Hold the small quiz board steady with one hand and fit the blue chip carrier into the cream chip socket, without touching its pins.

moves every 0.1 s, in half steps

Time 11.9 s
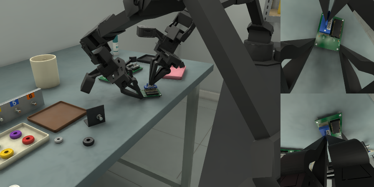C525 R504574417450586489518498402001 L498583413553584511517502401049

R525572513511502484500
R530586517512502479500
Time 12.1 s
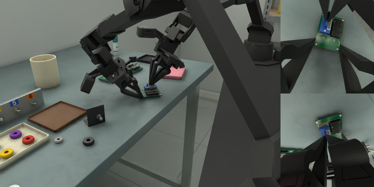C525 R504574417450586489518498402001 L498583413553584511517502401049

R534600520514504477500
R542612524515504475500
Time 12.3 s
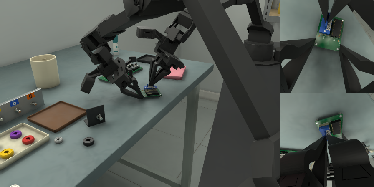C525 R504575417451586489518498402001 L498583413553584511517502401049

R546622528517504472500
R546622528517504472500
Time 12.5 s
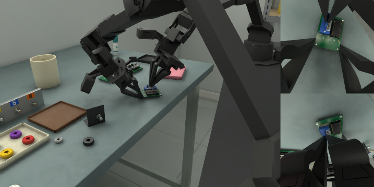C525 R504575417451586489518498402001 L498583413553584511517502401049

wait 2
R537590523514504477500 L492490500
R528558517509502484500
R518528511504502491500 L491492498501500504500
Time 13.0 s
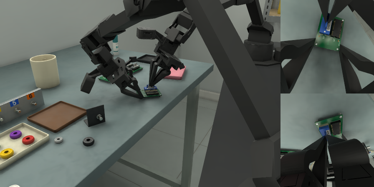C525 R504575417451586489518498402001 L498583413553584511517502401049

R509498504500500498500
R497466496497500505500 L491494498
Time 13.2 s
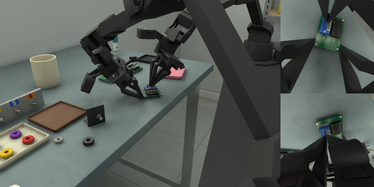C525 R504575417451586489518498402001 L498583413553584511517502401049

R488440490492500510500
R487434488492500512500
R486432489
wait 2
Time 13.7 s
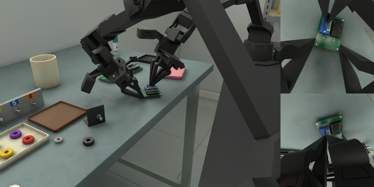C525 R505575417451586489518498402001 L498583413553584511517503401049

R490446490492500510513 L490488500503500504517
R495458493493500507500 L492480502
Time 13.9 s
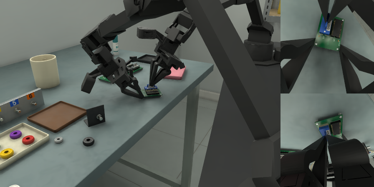C525 R504574417451586489518498402004 L498583413553584512517503402063

R497464495495500505500 L495478503504500501500
L493476504
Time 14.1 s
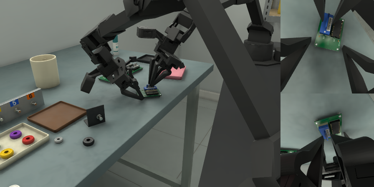C525 R504574417450586489518498402014 L498583413553584511517503401066

R505456497 L486468503
R512442498 L476456503
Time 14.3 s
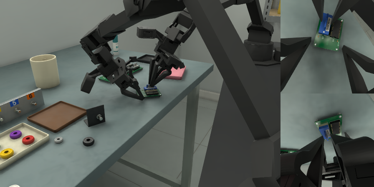C525 R504574417451586489518498402014 L498583413554584511517502401066

R528414499 L459430500
R543376500491500508500 L442406497
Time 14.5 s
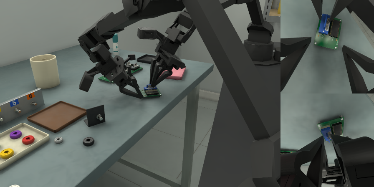C525 R506574418452587490517499402014 L497580413554584511516502401066

R555352499 L434388495505496505500
R559348501 L431380491
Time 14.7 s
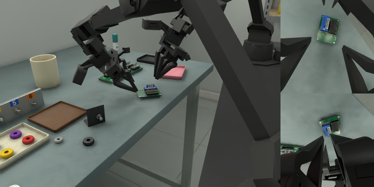C525 R510567419451587489517498402014 L493574412554584511516502401066

R551368502 L442394493
R538394505 L458414496
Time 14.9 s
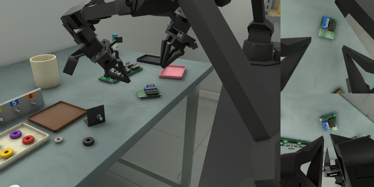C525 R514559419451586489518497402014 L488566411553584511517502402066

R523422504 L475444499
L486466503
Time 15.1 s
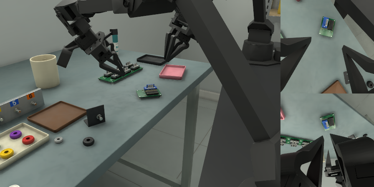C525 R516555419451586489518497402014 L486562410553584512517503402066

L493476504
hold
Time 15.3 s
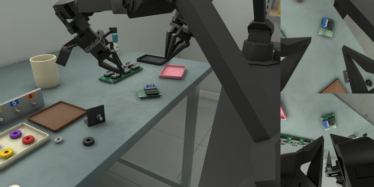C525 R517555419451586489518498402014 L486562410553584511517503401066

hold
hold
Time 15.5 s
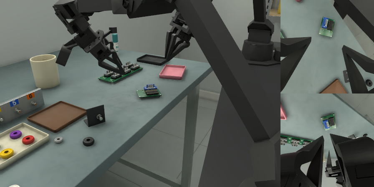C525 R517555420451586489518498402014 L486562410553584511517503401066

hold
hold
